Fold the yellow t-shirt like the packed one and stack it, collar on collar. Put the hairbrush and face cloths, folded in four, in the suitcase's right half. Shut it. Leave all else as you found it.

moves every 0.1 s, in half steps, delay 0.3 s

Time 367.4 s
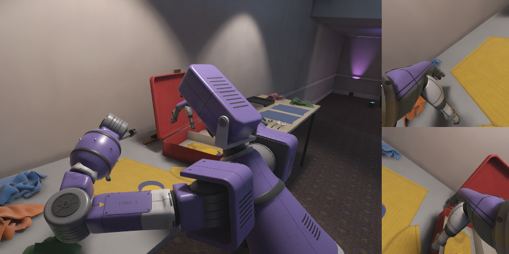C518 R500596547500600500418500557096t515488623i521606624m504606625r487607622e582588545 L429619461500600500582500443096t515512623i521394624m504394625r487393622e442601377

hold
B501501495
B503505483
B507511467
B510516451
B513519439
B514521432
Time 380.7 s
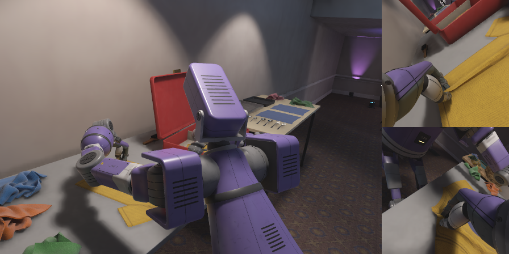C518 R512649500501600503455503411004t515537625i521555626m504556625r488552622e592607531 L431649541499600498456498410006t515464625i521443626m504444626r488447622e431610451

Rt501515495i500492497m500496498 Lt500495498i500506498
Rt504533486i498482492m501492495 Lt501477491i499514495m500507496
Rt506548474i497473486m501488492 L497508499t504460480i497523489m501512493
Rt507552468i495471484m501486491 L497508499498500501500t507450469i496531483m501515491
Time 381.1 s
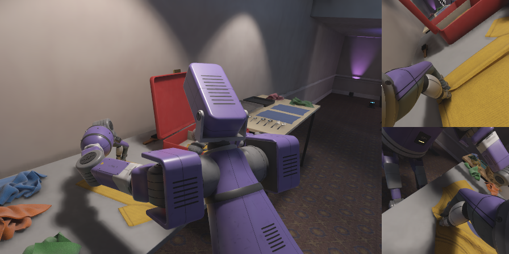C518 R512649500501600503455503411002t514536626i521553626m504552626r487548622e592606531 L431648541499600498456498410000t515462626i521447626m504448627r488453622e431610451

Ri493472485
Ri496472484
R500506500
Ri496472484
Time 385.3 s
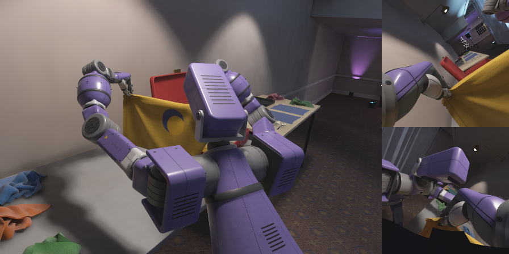C518 R519565513483592465459461418000t512538625i522550625m503553626r487549622e585579532 L437565553524584548462554424000t517460625i522447627m506451625r488453622e435579457

R501492502
hold
hold
hold
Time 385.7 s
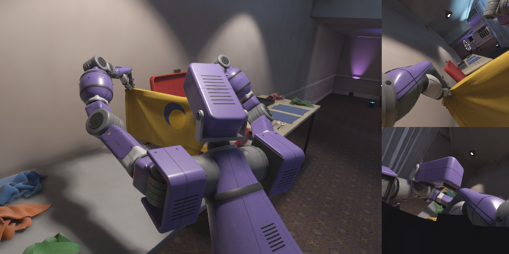C518 R520560515481591462460458419000t512538625i522550625m503553626r487549622e583576532 L438560555526582551464557426000t517460625i522447627m506451625r488453622e438575458

hold
hold
hold
hold
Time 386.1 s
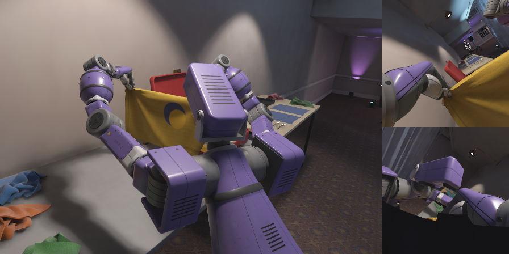C518 R520560515481591462460458419000t512538625i522550625m503553626r487549622e583576532 L438560555526582551464557426000t517460625i522447627m506451625r488453622e438575458

hold
hold
hold
hold
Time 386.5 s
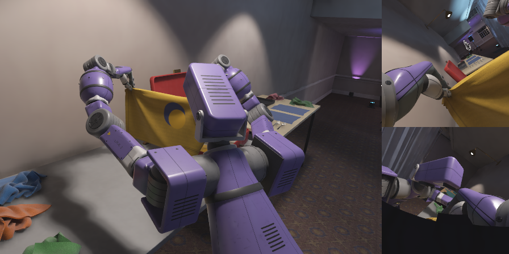C518 R520560515481591462460458419000t512538625i522550625m503553626r487549622e583576532 L438560555526582551464557426000t517460625i522447627m506451625r488453622e438575458

hold
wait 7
R500512500 L500512500
R499526498 L499526498
R496540493e521524503 L494540492
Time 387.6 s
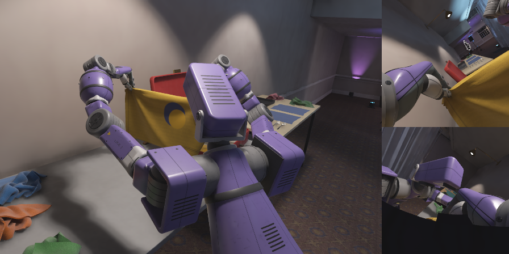C518 R520560515481591462460458419000t512538625i522550625m503553626r487549622e583576532 L438560555526582551464557426000t517460625i522447627m506451625r488453622e438575458

R492546484 L492546484
R486540471 L486540471500502500500
R481528461 L481530461
R477518453 L476518452
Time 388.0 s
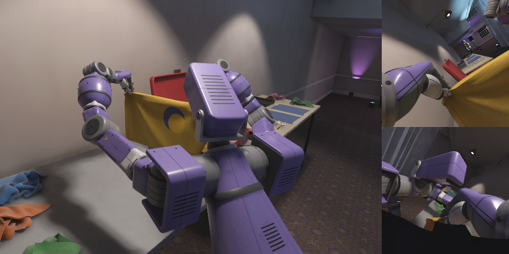C518 R520566514481591462460458419000t512538625i522550625m503553626r487549622e585579532 L437566554525582551464557426000t517460625i522447627m506451625r488453622e435581457

R476514452 L476516452
R477518453 L477518453e472524456
R478522455 L478524455e473524453
R479526457502500499500e488518503 L479526457498500501500
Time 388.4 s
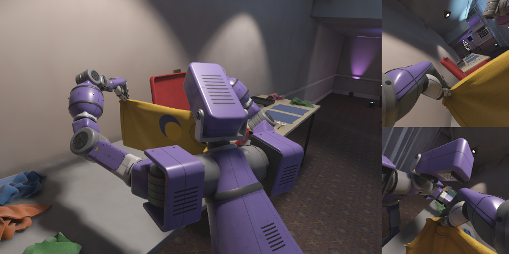C518 R515572505481591462460458419000t512538625i522550625m503553626r487549622e586583532 L433571546526582551464557427000t517460625i522447627m506451625r488453622e428589450

R479530457 L480530459
R480534459502500499500 L479534461498500501500
R481536462504502498500 L480536463
R481536462 L481536462496500502500
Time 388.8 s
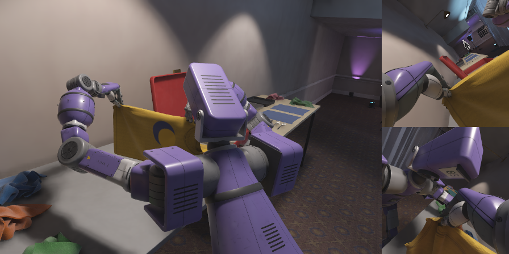C518 R511576496482591463460459418000t512538625i522550625m503553626r487549622e585586533 L428576536525582551463557426000t517460625i522447627m506451625r488453622e422595441

R482538464502500499500 L482538464
R483538466504500498500 L483540466
R483540466504500498500e494506501 L483540466497502499500
R482540464 L482540464
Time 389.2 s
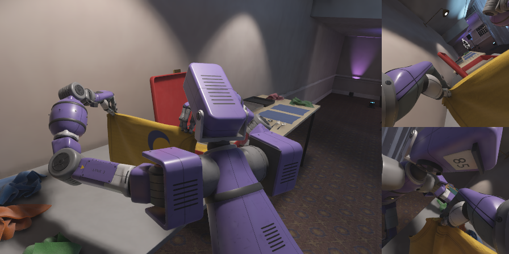C518 R506584488482592465459461418000t512538625i522550625m503553626r487549622e583589533 L424584528524583550463555425000t517460625i522447627m506451625r488453622e419601432

R482540464502500499500 L483540466498500501500
R482540464504500498500 L483542466496500502500
R483538466504500498500 L483540466
R483540466505500497500 L481540465
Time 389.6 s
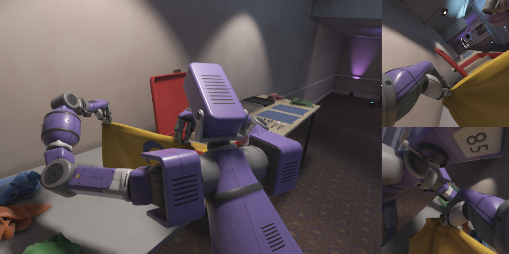C518 R503593480484593467459463417000t512538625i522550625m503553626r487549622e581591534 L421593521524584549463555425000t517460625i522447627m506451625r488453622e417606424

R482540464507500496500 L481540465498500501500
R482538464509500496500e473490500 L483538466496500502500
R481538462509500496500 L483538466
R482538464512500497500 L483540466496500502500
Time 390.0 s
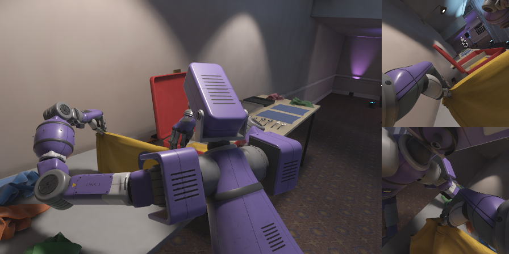C518 R499601473486595471458467415000t512538625i522550625m503553626r487549622e577593534 L417602514524585548462553424000t517460625i522447627m506451625r488453622e417611416

R482540464512500497500 L483542466
R482540464509502496500 L483540466496500502500e501506462
R482538464509502496500 L483540466e500502464
R482538464511500495500 L483540466496502502500
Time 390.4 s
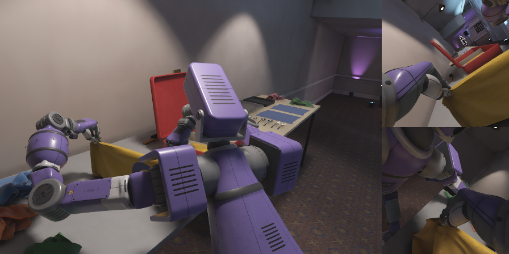C518 R495610466489597478457475413000t512538625i522550625m503553626r487549622e570592534 L413610506522586546462551423000t517460625i522447627m506451625r488453622e417614408

R481540462511500495500 L482542464
R482540464509500496500 L483540466496500500500
R483540466509500496500e454486487 L483542466
R483540466511500495500 L484540468496500502500
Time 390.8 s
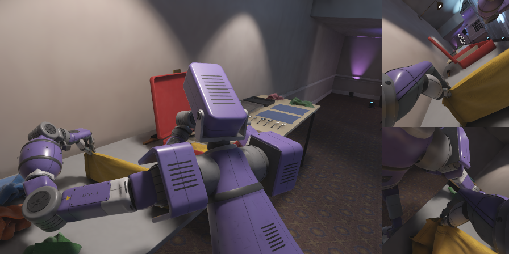C518 R492618458493599485456483412000t512538625i522550625m503553626r487549622e561590533 L410618499522587544461549422000t517460625i522447627m506451625r488453622e417615400

R482540464513500496500 L481542467
R482542464513500496500 L482542469496500502500
R482542464513500494500 L484542468496500502500
R483544466514502493500 L484542468496500502500
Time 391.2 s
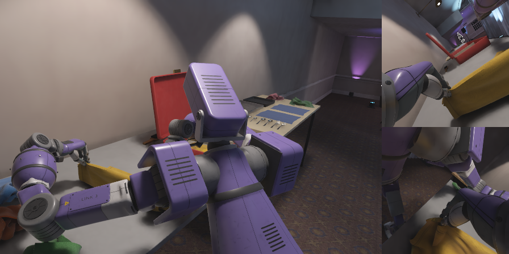C518 R488627451497600492456492411000t512538625i522550625m503553626r487549622e551588530 L406627492521588542461547421000t517460625i522447627m506451625r488453622e418616394

R483542466514502493500 L484542468496500502500
R482540464514500493500e439482461 L483542466495500503500e504494476
R481538462514500493500e436488456 L483538466
R481532462513500496500e441508458 L482532464
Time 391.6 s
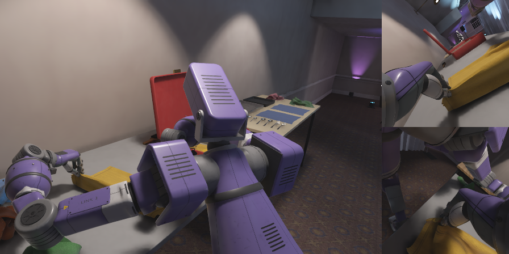C518 R485636444501600503455503411000t512538625i522550625m503553626r487549622e539586525 L402636485520589540460545420000t517460625i522447627m506451625r488453622e419617388

R482526464512500497500e452520466 L483528466498500501500
R485518469e463518469 L486518471
R489514478504500498500 L490514480
R495506489 L496506491
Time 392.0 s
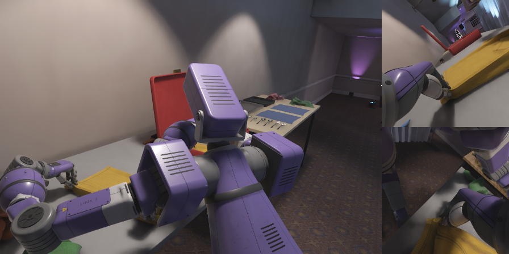C518 R481644437506599513456514411000t512538625i522550625m503553626r487549622e526585517 L399644477519590539460543419000t517460625i522447627m506451625r488453622e420617383

L498502496
hold
hold
R499498498t510548470i496474485m502485492 L499498498t505452470i496531484m500512493
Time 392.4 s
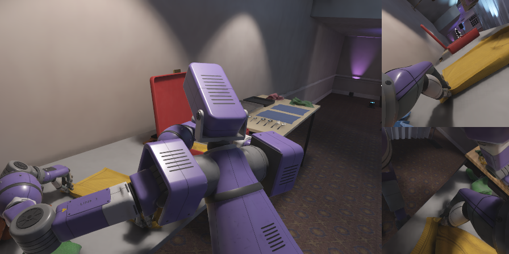C518 R479646433507599515456517412000t512538625i522550625m503553626r487549622e520587512 L397646474519591538460542419000t517460625i522447627m506451625r488453622e421616381

R498496496t508536481i498483491m501492495r500504500 L499496498t503465481i497521490m499505496r499495500
Rt505510495i499506500m501505499r500512501 Lt500492494i499501497m500491499r500489500
Rt504489499i500517500m501514500r500515500 Lt499513499i499487499m501485500r499477502
Rt504485500i501518500m501514500r500516500 L499500498t499517500i499483500m501483502r500483500
Rt502481501i500515499m501511500r500510499 Lt499520501i499486499m500486502
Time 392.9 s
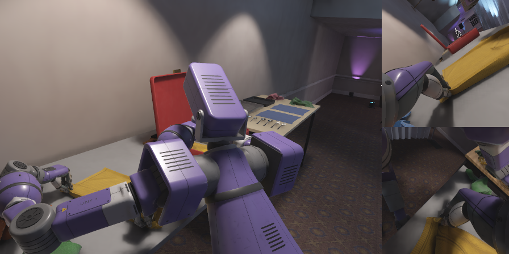C518 R479646432507599515456517412000t511539625i521550625m502553626r487549622e520587512 L397646473519591538460542419000t516460625i522446627m503452624r487452622e421615381

Rt500492501i500505500m501504500 Lt500508500i500495499m500493501
R500496500t500499500m501500500 L500496500t500500501i500502499m500499500r501500500
R499480498496500502500t500498500i500502500m500503500r500504500 L499482498496500502500t500502500i501498500m500497500r500496500
R499462498491500504500 L499462498491500504500
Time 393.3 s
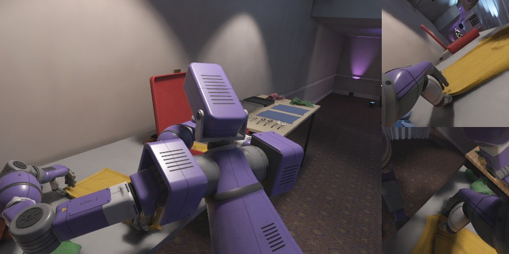C518 R479645432507599515456517412027t515526624i521569625m504568625r487568622e520587512 L397646473519591538460542419027t515474624i521430626m504433625r487432622e421615380

R502444504487500506500 L502442504484500508500
R506434513486500507500e536474527 L506430513480500510500
R513434527489500505500e545468533 L514430529480500510500
R520442541493500504500 L521442543484500508500
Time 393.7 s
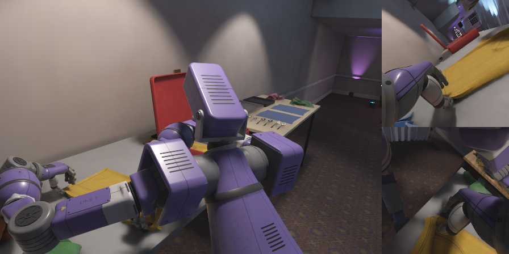C518 R479642432506599512456514411034t515523624i521572625m504572625r487572621e521586513 L397642473517592535459539418034t515477624i521429625m504429625r487429622e420613381

R526450552493500504500 L526452554486500507500
R529460559495500503500 L530458561486500507500
R531476563494500501500 L534474564486500507500
R533486566496500500500 L534484568486500507500
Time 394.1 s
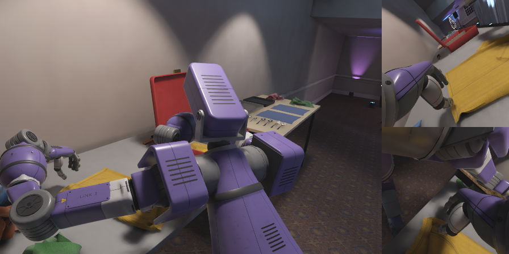C518 R481628437502600504455505411036t515522624i521572625m504573625r487573621e529581519 L399629478511597522457525413036t515479624i521428625m504428625r487428622e417610389

R534496568 L534494570487500506500
R534500568e570512526 L534498570489500505500
R533502566 L534500570491500504500
R533500566 L534500570494500505500
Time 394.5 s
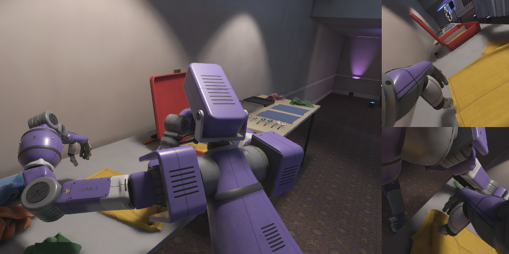C518 R488622450500600500455500411036t515522624i521572625m504573625r487573621e544585528 L405622491506599511456513411036t515479624i521428625m504428626r487428622e415610405

R532500565 L532502565494500505500
R528500557 L528500557493500504500
R522500545 L522500545495500503500
R515500531 L516500532496500502500
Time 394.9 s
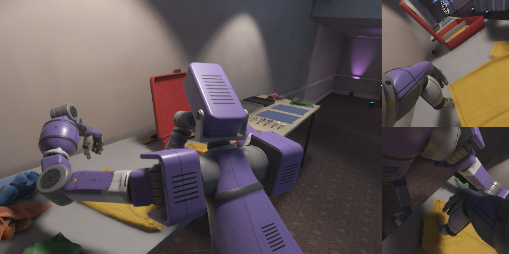C518 R495622464500600500455500411036t515522624i521572625m504573625r487573621e559588532 L413622505503600504456505410036t515479624i521428625m504428626r487428622e417608421

R507500514 L507500514
hold
L499500498
hold
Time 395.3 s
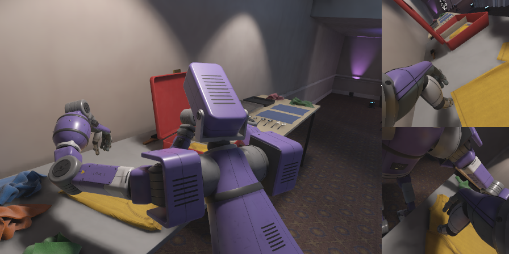C518 R500622474500600500455500410036t515522624i521572625m504573625r487573621e569591534 L417622515500600500456500410036t515479624i521428625m504428626r487428622e420607431

R497500504t500503500i500498500m500497500r500497500 L501500502t500497500i500502500m500503499r500503500
R495502516t500505499i500499500m500499500 L502502504t501495500i499501500m500502500
R491504531t501515497i500493499m500496499e510502502 L503504505t501485497i499507499m500504499
R488508548t500501500i500500501m500499500e512504501 L506508508t500499500i500501500m499500500e500498500
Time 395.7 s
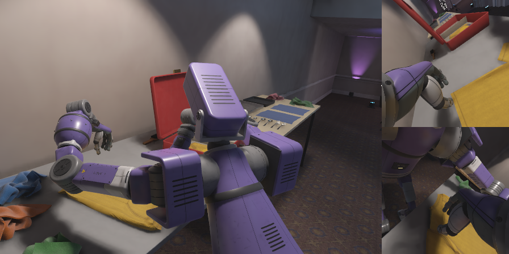C518 R500622474500600500455500410036t515522624i521572625m504573625r487573621e569591534 L418622515500600500456500410036t515479624i521428625m504428626r487428622e420607432

R484512557t500507498i500496499m500497499e507512501 L507510510t501491498i500506499m500503499
R483516560t499493502i500501501m500500501e507514501 L507516510t499507502i500499501m500500501
R483522560e504516500 L507524510
R485528556e502516499 L507528510i500497501
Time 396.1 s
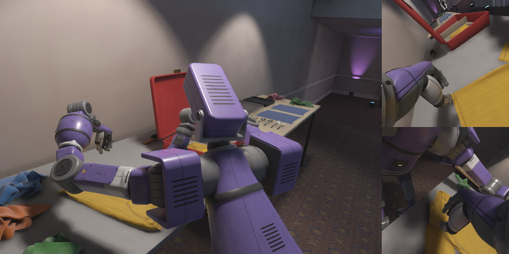C518 R498623480500600500455500411023t516531623i521568625m504569625r487570621e571592534 L419623516500600500456500410022t516469623i521432625m504431625r487431622e420607432

R487536555e504520500 L509536509m500499500
R490544547e502522499 L508544507
R493548539e504524498 L505548506
R497554526e505526497 L502554504
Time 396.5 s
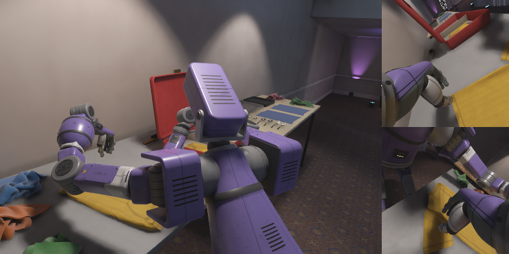C518 R495627493500600500455500410029t515525625i521569626m504569626r487570621e572595534 L420627519500600500456500410029t515475625i521431626m504431626r487431622e420608433

R500552513e508524498 L501552502
R501542506 L500542500
R501528502 L500530500
R500514500 L500514500
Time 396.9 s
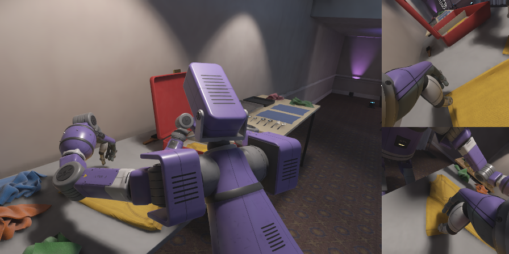C518 R493637501500600500455500410030t515525625i521569626m504569626r487570621e572600534 L421637520500600500456500410030t514476625i521431626m504430625r487431622e421613432

R500504500
hold
hold
R500504500 L500504500
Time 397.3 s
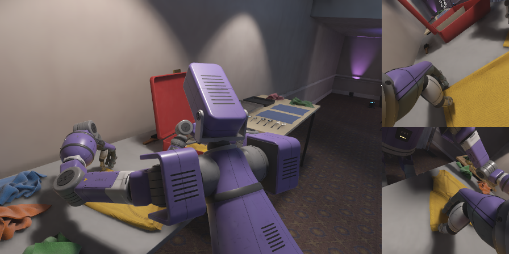C518 R493644502500600500455500411030t515525625i521569626m504569626r487570621e573603533 L421644520500600500456500410030t514476625i521431626m504430625r487431622e422616431

R499508498 L500508500498500501500
R501514497502500499500 L500514500
R501516497504500498500 L500516500496500502500
R502516499504500498500 L500516500
R499514498 L500514500498500501500
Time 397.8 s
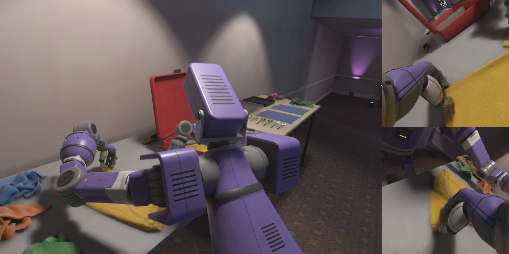C518 R493645502500600500455500411030t515525625i521569626m504569626r487570621e573604533 L421645520500600499456500410030t514476625i521431626m504430625r487431622e422617431

R499512498502500499500 L500512500498500501500
R500510500 L500510500
hold
Ri500501500 L499506498498500501500
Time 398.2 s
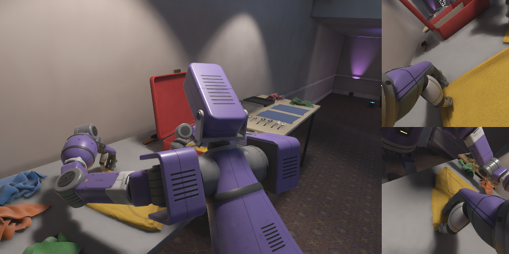C518 R494648502501600502455502410030t515525625i521569626m504569626r487570621e573605533 L421648520499600498456498410030t514476625i521431626m504430625r487431622e422618431

Lt501500500
R501506502502500499500t501500499
Ri500501500m499501500 Lt501500499
Rt501504500i500497500m500497500r500497500 Lt500496499i500503500m500502500r500503500
R500506500t500504500i500495500m500495500r500495500 L497506499t500495500i500505500m500505500r500506500
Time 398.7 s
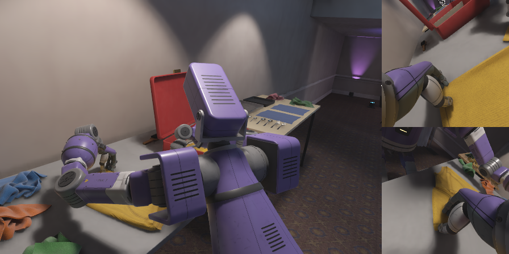C518 R493649502501600502456503410029t515524625i521569626m504569625r487570621e573605533 L421649520499600497456497410030t514476625i521431625m504431625r487431622e422618431

Rt500504500 L496506497i500505500
R500506500t500504500i500495500m500495500r500495500 L497506495t500497500i500505500m500504500r500506500
R500506500t500504500i500495500m500495500r500495500 L496506493t500496500i500505500m500504500r500506500
Rt500504500i500495500m500495500r500495500 Lt500496500i500505500m500504500r500506500
